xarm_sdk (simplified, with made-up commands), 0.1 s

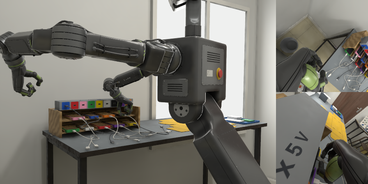R 560 -191 84, -1 -4 -100, -37 -93 4, 1, tips 18 35 106, 20 57 108, 7 45 63, -10 43 56, -22 42 51. L 472 416 265, -5 -90 -42, -55 -33 77, 6, tips 17 -32 106, 18 -62 108, 6 -43 74, -10 -40 66, -21 -39 59. Base. Camera -494 976 303, 63 -77 -5, -77 -64 1
right.set_servo_cartesian([560.4, -191.2, 84.4, 177.6, -0.6, -21.7])
right.set_gripper_position(12)
right.move_thumb(18.1, 34.8, 106.5)
right.move_index(19.7, 57.1, 108.1)
right.move_middle(6.5, 45.2, 62.5)
right.move_ring(-10.1, 43.0, 55.8)
right.move_little(-22.1, 42.3, 50.8)
left.set_servo_cartesian([471.5, 416.3, 264.8, 118.9, -28.8, -18.2])
left.set_gripper_position(51)
left.move_thumb(17.3, -32.1, 106.4)
left.move_index(17.8, -62.4, 107.9)
left.move_middle(6.0, -43.3, 74.0)
left.move_ring(-9.6, -40.4, 66.3)
left.move_little(-20.9, -39.4, 59.3)
base.move(0.0, 0.0, 0.0)

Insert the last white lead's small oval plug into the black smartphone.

right.set_servo_cartesian([562.7, -194.2, 85.4, 178.6, -0.6, -18.7])
right.set_gripper_position(4)
right.move_thumb(21.1, 54.8, 94.5)
right.move_index(22.7, 38.1, 94.1)
right.move_middle(6.6, 44.3, 63.1)
right.move_ring(-10.2, 43.2, 55.6)
right.move_little(-21.7, 42.3, 50.7)
left.set_servo_cartesian([471.8, 416.6, 264.7, 119.0, -28.8, -18.2])
left.set_gripper_position(54)
left.move_thumb(17.1, -31.7, 106.4)
left.move_index(17.7, -62.2, 107.6)
left.move_middle(5.7, -43.8, 73.6)
left.move_little(-21.5, -39.5, 58.8)
base.move(0.1, 0.0, 0.0)
